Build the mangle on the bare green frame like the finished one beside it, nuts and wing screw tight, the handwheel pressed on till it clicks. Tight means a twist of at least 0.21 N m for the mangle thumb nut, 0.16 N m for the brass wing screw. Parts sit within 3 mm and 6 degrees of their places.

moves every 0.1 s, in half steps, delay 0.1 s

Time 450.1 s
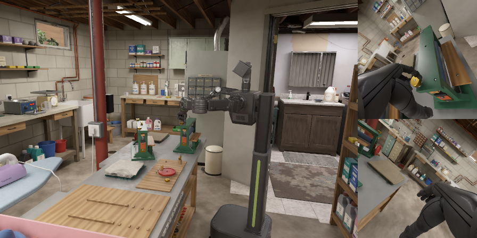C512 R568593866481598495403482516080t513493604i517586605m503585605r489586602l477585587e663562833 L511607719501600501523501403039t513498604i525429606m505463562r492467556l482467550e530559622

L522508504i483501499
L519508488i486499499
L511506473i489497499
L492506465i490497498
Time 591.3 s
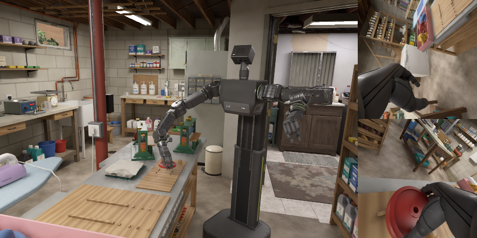C512 R483650615500600500544500410081t513480599i518596600m503595602r490591602l477587586e501574694 L616571491519586453590504544017t512481605i513440605m505463562r492466555l482467550e685535570

R455384451
R451376446t496515505i499483506m501492502e494442441
R453378449e499440434
R461394455e505444436
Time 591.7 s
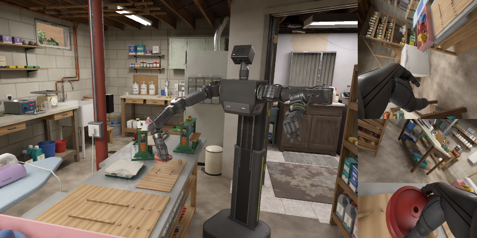C512 R476634607500600500544500410081t513480599i518597600m503596602r490592602l477587586e500567688 L616571491519586453590504544017t512481605i513440605m505463562r492466555l482467550e685535570

R469414467
R480444482
hold
Rt499517505i499485504m501494500
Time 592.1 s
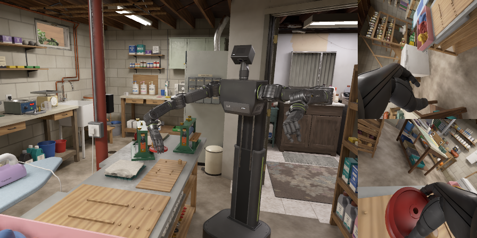C512 R470620601500600500544500410081t511478598i518595601m503594603r490590602l477587586e500559679 L616571491519586453590504544017t512481605i513440605m505463562r492466555l482467550e685535570

hold
R502496502
hold
hold
